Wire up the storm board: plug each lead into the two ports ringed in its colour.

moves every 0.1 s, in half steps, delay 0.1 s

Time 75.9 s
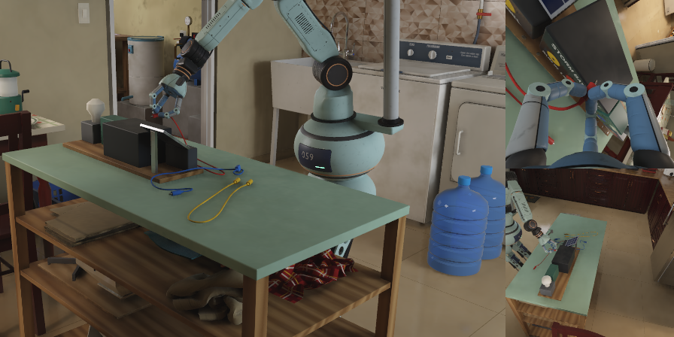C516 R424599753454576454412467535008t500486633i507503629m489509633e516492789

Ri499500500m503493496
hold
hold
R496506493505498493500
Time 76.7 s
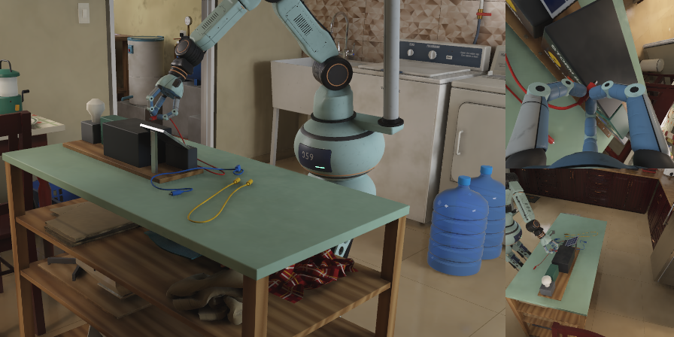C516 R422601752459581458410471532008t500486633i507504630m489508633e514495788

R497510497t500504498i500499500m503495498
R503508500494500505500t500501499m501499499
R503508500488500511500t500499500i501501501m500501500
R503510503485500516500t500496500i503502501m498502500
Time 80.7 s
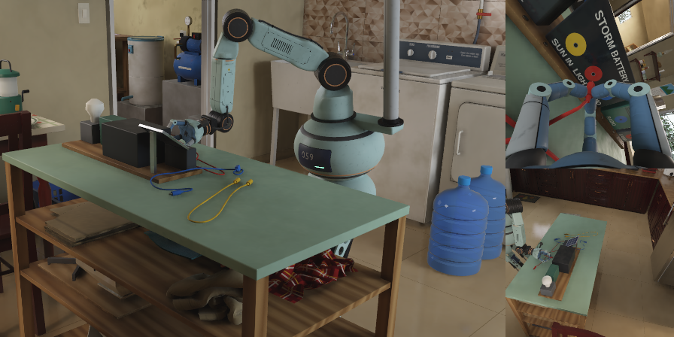C516 R430622760430514430434450556008t500487632i510506630m490507632e487528796

hold
hold
hold
R495498494t500512492i489493490m514489488
R489494488501502499500t500513491i488492489m515488486
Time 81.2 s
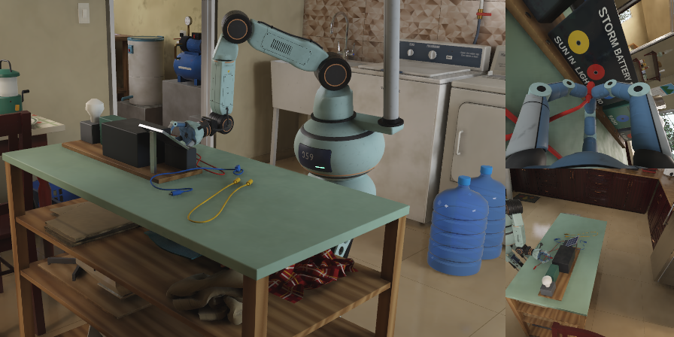C516 R430623761430514430434450556008t500487632i510506630m490507632e487529796

R485492484503502497500
R483492481503502497500i487492489
R483494481503502497500
R487498485
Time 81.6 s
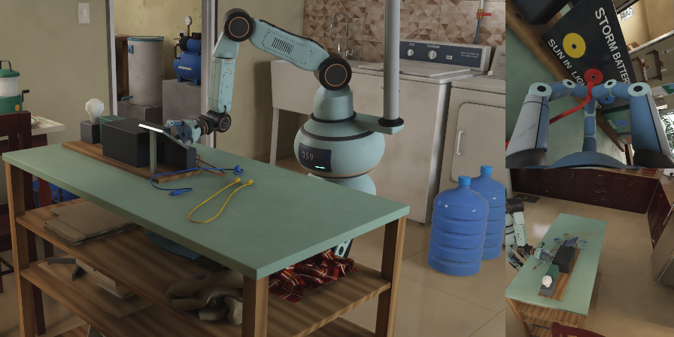C516 R427622757429516431434450556008t500488632i510506630m490506632e488527793

R492500491
R495500494
Rt500514490i486491488m516487485
Rt500516488i484490485m518486482
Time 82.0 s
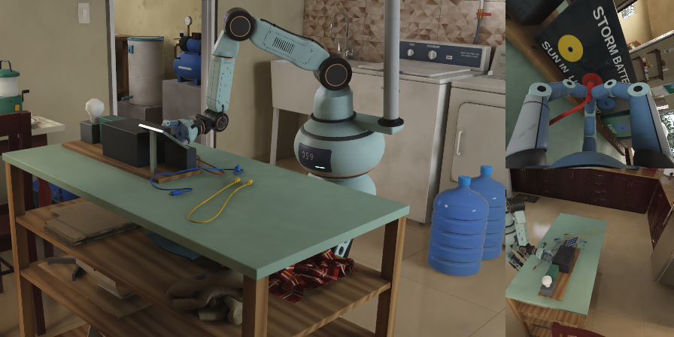C516 R425622755429517432434451556008t500488632i510506630m490506632e489526792

Rt500517487i483489483m520485480
Rt500518486i482488481m521484478
R497500497t500519484i480487479m523483475
R496500496t500521483i479487477m524483473
R493500493
R489500488
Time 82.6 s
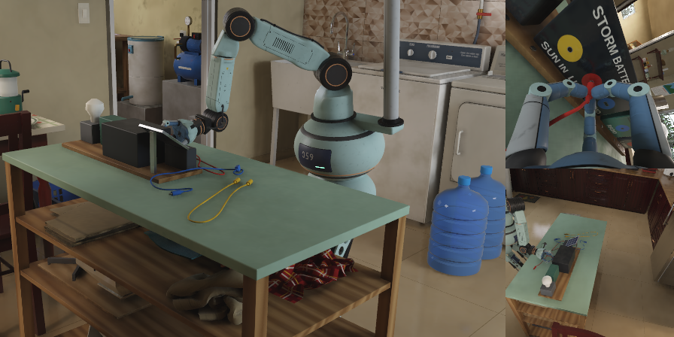C516 R425622755429518432434451556008t500488632i510506629m490506632e489526792

R485500484
R485498484
R485498484
R489500488
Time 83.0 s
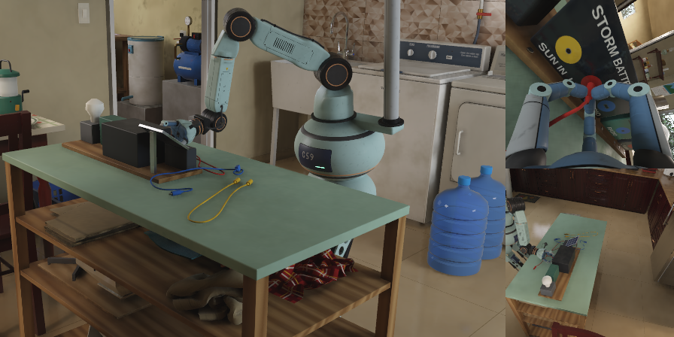C516 R424622754429518432434451556008t500488632i510506628m490506632e489526791

Rt500521483i479487481m527485472
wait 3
R493500493
R496500496
R500500500
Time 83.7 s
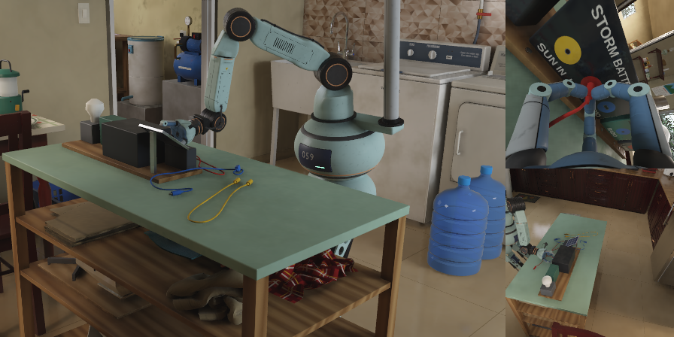C516 R424622754429518432433451556008t500488632i510506628m490506632e489526791

R504500502
Rt500521482i478487479m526484470
Rt500518485i481489482m523485475
R501500501t500515488i485490487m520487480
Rt500517486i482489484m522486477
Rt500514489i485491487m519488482
Rt500505497i494497496m507495495
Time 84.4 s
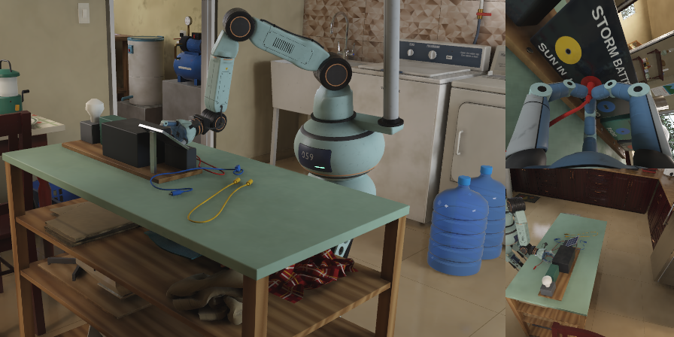C516 R424622754429517432434451556008t500488632i510506629m490507633e489526791

Rt500499500i501500500m499500500
Rt500497500i502502500m497501500
Rt500495500i504503500m496502500
Rt500490500i509505502m491504499
Rt500492500i507503503
Rt500496500m495502500
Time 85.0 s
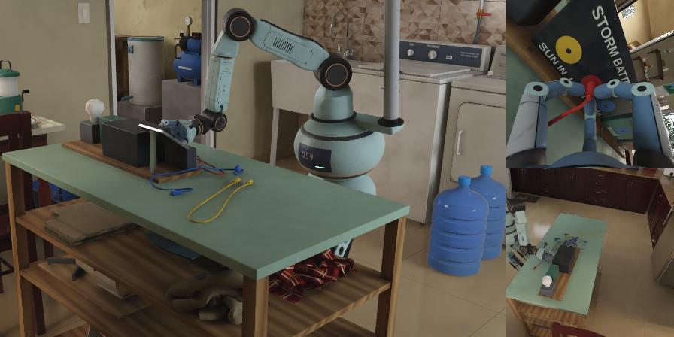C516 R424622754429518432434451556016t500484633i512508629m487509633e489526791

hold
hold
R500498500
R501490501
R503478503
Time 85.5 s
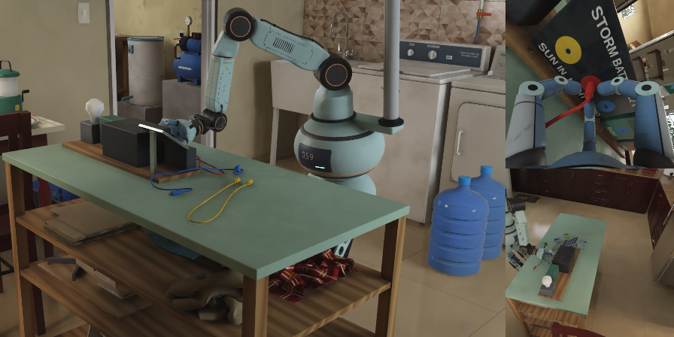C516 R424621754429518432434451556028t500478633i518511632m480511633e489526791

R505462506501500499500
R508450509503500495500
R513442512511498485500
R519440515523496474500
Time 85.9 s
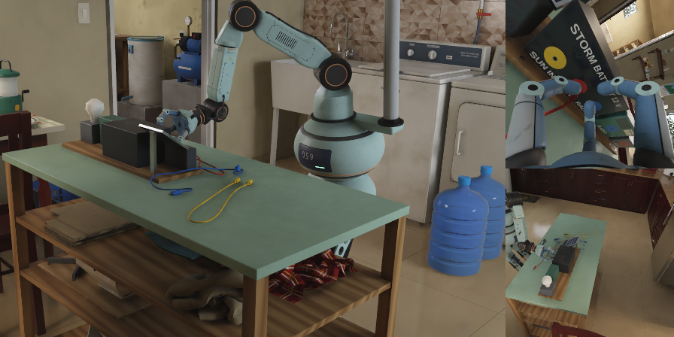C516 R426613756430521432432452555028t500478633i518511632m480511633e493518792

R528442523533494462500
R536446529540494454500
R532452536541498459500
R520454541539500466500
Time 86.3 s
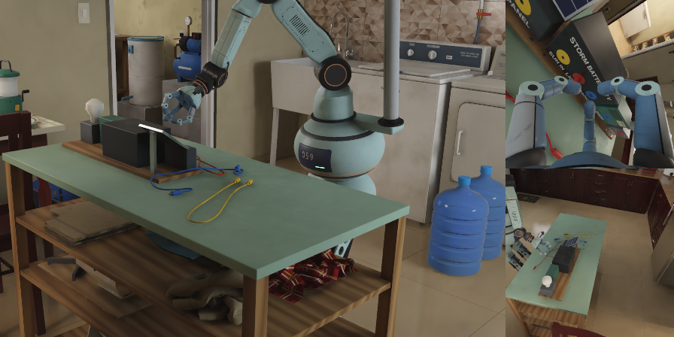C516 R432603760441551437419460543028t500478633i518511632m480511633e512495795

R509468532530502476500
R503480521519502486500
R501492507
R499496501
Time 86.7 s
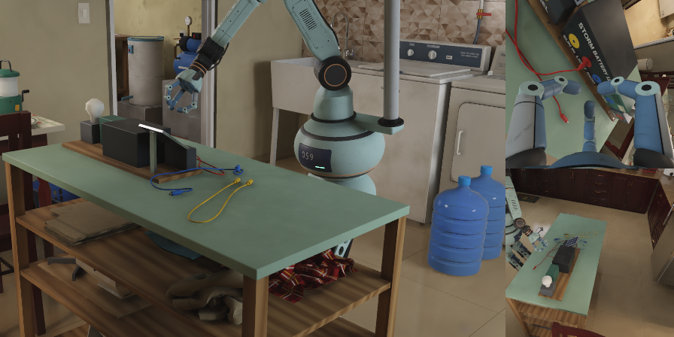C516 R435596768452573452413466535028t500478633i518511632m480511633e524486795

R500500500501500499500
hold
hold
hold
R500504503499510499500t500502499i499499499m502499499
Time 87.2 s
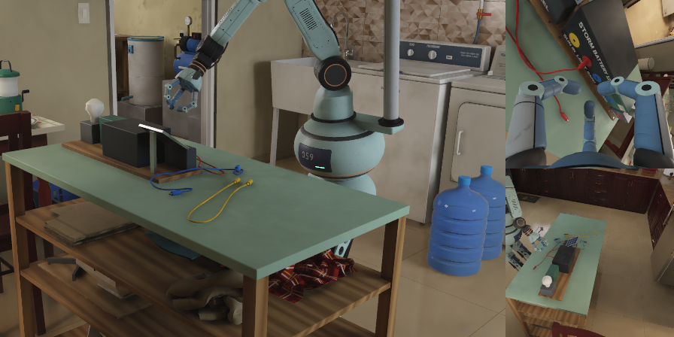C516 R435595768453575453412467535028t500478633i518511632m480511633e525486795

R500510506496522493500t500506497i494496496m507496496
R498516510492538488500t500503499i498499499m503498498
R495524515491554484500t500506498i493496497m507496496
R494536521491572481500t500500501i500500501m501500501
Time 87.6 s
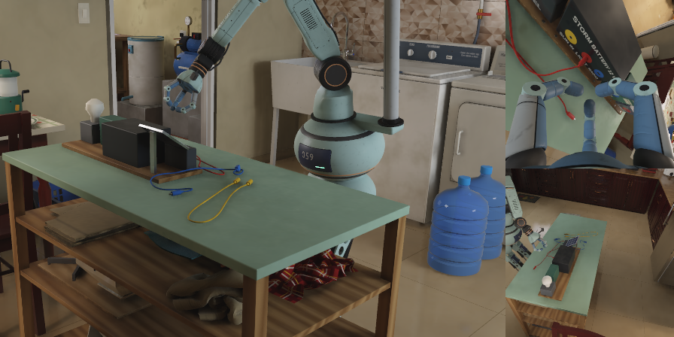C516 R435597769450575457416471546021t500481631i515509630m484509631e525486794

R494546529497582479500t500498502i503502503m498502503
R496556535521562484500
R495558537542538490500
R496554535532554491500
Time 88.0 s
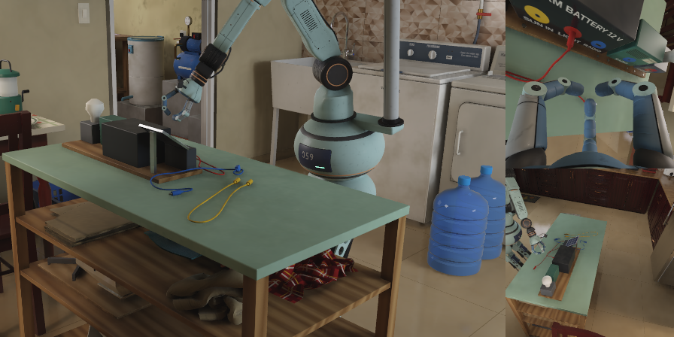C516 R433606775445582483448482584020t500482632i515509632m485509632e522488789

R498546534512580495500m499500500
R498542531501590501500
R497538524497586503500
R499532520496576504500
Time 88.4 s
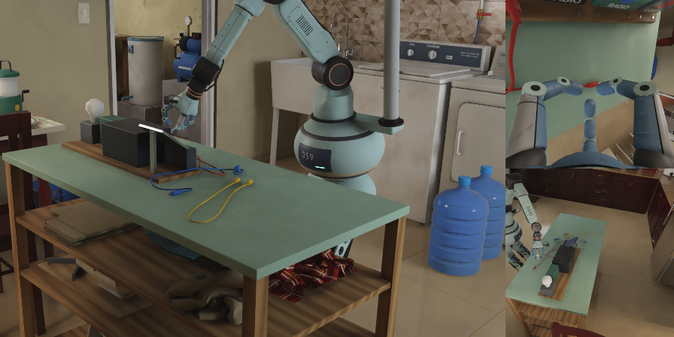C516 R433618785455585526497470595024t500480633i517510633m483510633e514497781

R501526513497562505500
R501518510498544504500
R500512506498528504500
R500506503500514503500
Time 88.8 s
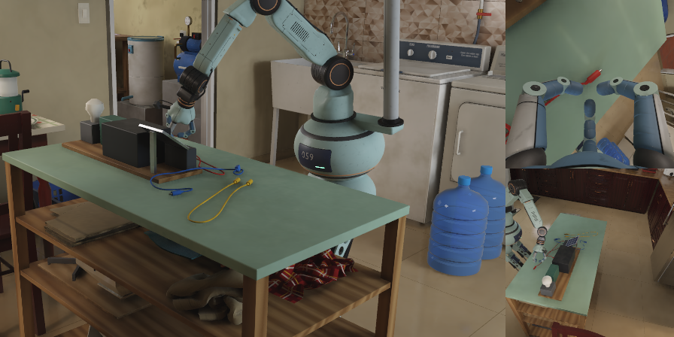C516 R434624789469585543543473586024t500480633i517510633m483510633e507505778

R500502500500504500500
hold
hold
hold
